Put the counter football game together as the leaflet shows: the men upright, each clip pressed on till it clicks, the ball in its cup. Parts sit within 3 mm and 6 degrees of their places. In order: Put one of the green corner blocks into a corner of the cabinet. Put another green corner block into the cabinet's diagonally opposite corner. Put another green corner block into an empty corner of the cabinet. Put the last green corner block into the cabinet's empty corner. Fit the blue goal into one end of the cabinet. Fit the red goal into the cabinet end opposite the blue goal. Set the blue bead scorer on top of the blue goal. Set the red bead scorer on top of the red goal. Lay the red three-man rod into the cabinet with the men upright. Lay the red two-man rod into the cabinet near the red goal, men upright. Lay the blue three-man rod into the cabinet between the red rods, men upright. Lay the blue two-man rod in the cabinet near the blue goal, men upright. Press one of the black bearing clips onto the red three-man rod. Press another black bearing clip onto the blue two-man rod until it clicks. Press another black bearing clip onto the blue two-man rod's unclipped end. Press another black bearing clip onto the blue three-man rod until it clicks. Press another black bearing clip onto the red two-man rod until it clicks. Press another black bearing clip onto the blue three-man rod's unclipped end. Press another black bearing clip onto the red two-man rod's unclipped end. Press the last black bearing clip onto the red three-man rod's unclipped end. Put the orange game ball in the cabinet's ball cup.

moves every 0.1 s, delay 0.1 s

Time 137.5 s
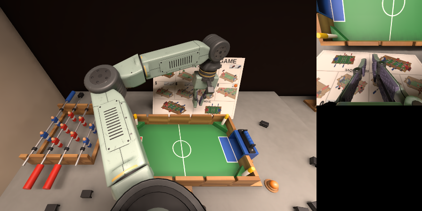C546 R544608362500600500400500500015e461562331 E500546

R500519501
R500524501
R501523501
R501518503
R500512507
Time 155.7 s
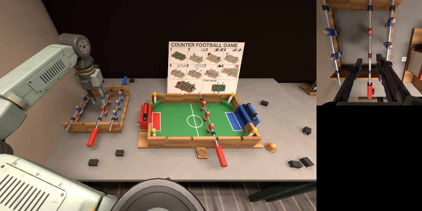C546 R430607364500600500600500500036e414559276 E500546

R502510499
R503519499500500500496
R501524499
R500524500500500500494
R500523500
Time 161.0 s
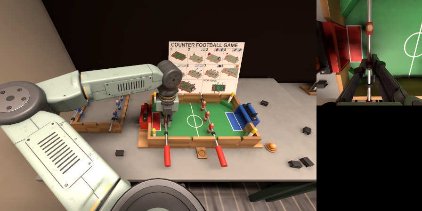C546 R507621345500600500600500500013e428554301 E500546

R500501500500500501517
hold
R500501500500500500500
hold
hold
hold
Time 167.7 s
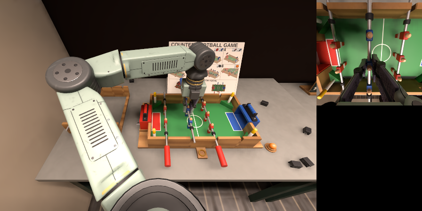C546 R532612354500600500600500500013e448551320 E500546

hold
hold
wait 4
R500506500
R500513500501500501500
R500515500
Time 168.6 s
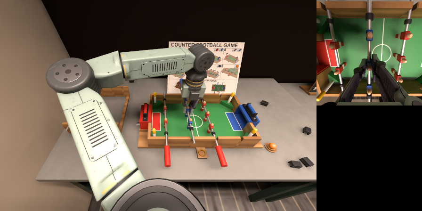C546 R532613355500600500600500500013e448552321 E500546

R500513501
R500513500
R500512500
R500508500
hold
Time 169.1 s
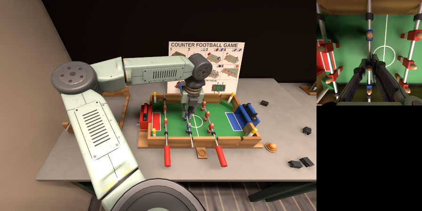C546 R532621355499600501600501500013e448554322 E500546

hold
R500501500500500500517
hold
hold
hold
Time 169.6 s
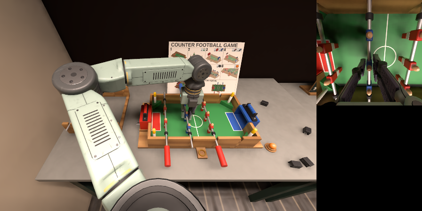C546 R532622355499600500600501500023e448555322 E500546

hold
hold
hold
hold
hold
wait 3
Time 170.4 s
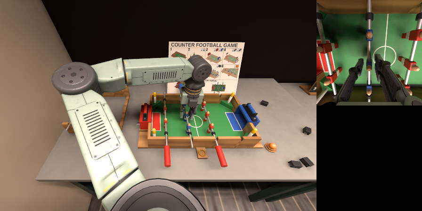C546 R532622355499600500600501500030e448555322 E500546

hold
hold
hold
R500487500
R499473500
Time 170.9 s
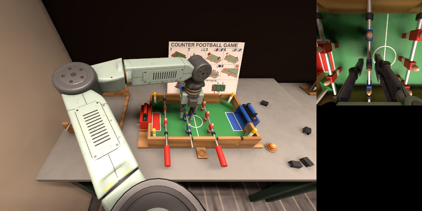C546 R532622355499600500600501500030e448555322 E500546

R492463503
R481461506
R464470512e479496481
R448482518
R439493521
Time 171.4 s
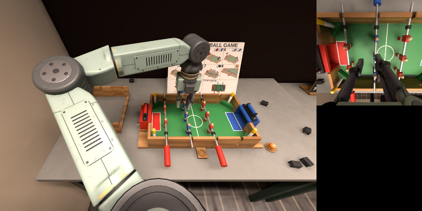C546 R523604357499600501600501500030e443548316 E500546

R436498521
R436500519500500500500
R436500519500500500503
R435500518
R438500516
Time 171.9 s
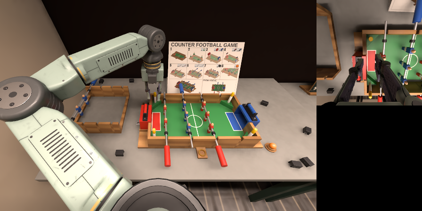C546 R493602367500600500600500500030e429553302 E500546

R437500515
R436500514
R435500514
R436499513
R437499511
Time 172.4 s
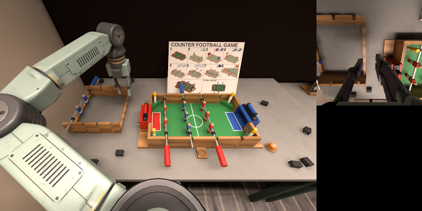C546 R454602376501600500600499500033e422556293 E500546

R435500511500500501503
R436500510500500501503
R437500509
R438502508
R442505507
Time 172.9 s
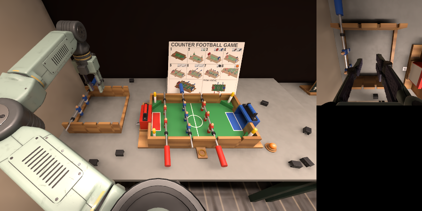C546 R419602381501600499600499500036e421558293 E500546

R458510506
R476514504
R489510503
hold
R501500501
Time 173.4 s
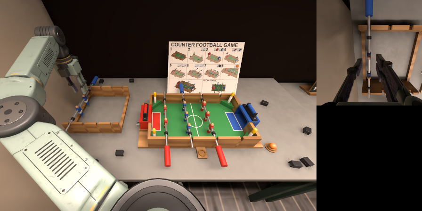C546 R399607383501600500600499500036e423561298 E500546

hold
R500502500
R500509500
R500517499500500500496
R500524499
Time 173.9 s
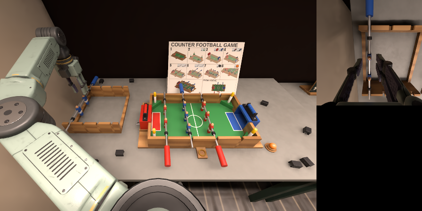C546 R400608383500600500600500500036e423562297 E500546

R500525499500500500495
R500523500
R500519500
R500512500
hold
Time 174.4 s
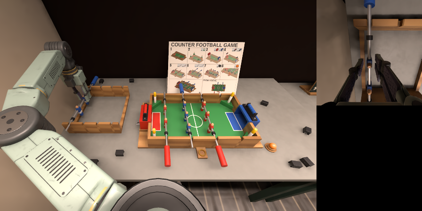C546 R400619383500600500600500500031e421568296 E500546

hold
R500500500500500500470
hold
hold
hold
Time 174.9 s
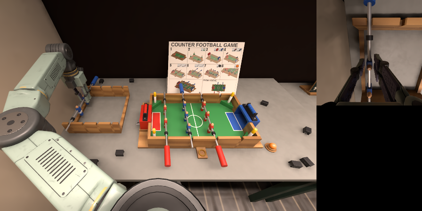C546 R400621383500600500600500500021e421568296 E500546

hold
hold
hold
hold
hold
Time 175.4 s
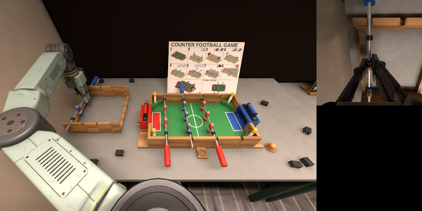C546 R400621383500600500600500500013e421568296 E500546

hold
R500487500
R502472500
R507455499
R514445499
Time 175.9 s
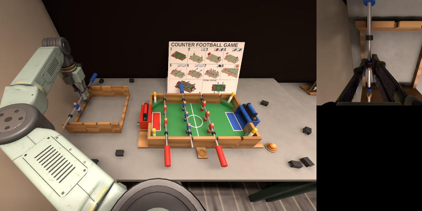C546 R400613383500600500600500500013e421566296 E500546

R528448498
R543458496
R553474494e499489492
R560488493
R564497493
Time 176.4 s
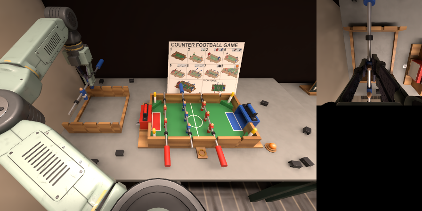C546 R421592381499600500600501500013e423554294 E500546

R565500493
R566501493
R567501494
R567500494
R566500493
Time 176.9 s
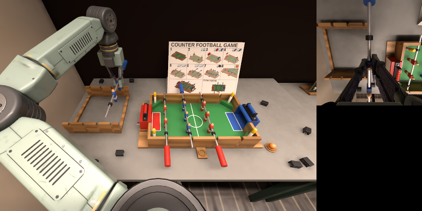C546 R456591377499600500600501500013e424551295 E500546

R565501493
R565501493
R567500493
R566500493
R565500493
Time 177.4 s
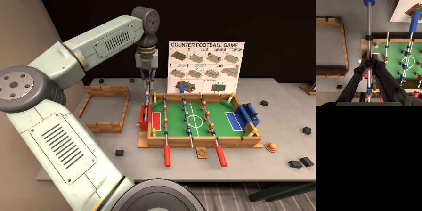C546 R491591374499600500600501500013e433548305 E500546

R563500494500500499500
R565500493
R564500494
R565499493
R564499493e542498525
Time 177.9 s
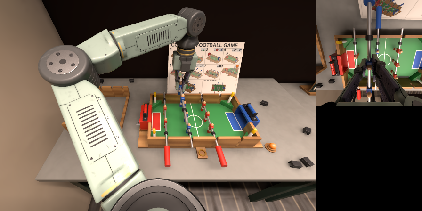C546 R526592370499600500600501500013e450543318 E500546

R565500493
R564501494
R563501494
R564503493
R558513494
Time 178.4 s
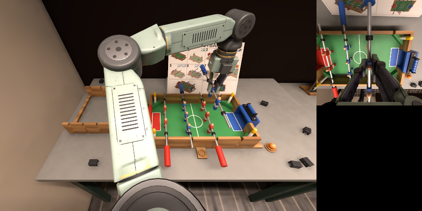C546 R561592367499600499600501500013e476542330 E500546

R548523495
R534532497
R521537499
R510535499
R504527500
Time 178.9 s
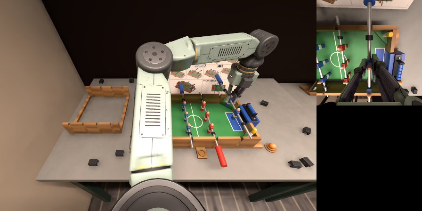C546 R581607365499600500600501500013e495548336 E500546

R501514500
hold
hold
hold
R500500500
hold
